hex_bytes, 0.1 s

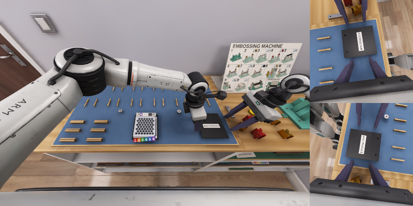R 378 460 257, -30 95 0, -1 0 100, 60. L 202 460 257, 29 96 0, 0 0 -100, 60. Base. Head 0 50. Camera 1354, 0 77 64, 100 0 0

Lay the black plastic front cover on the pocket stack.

7FB80784E800800800870802806850800800800889800800800800800
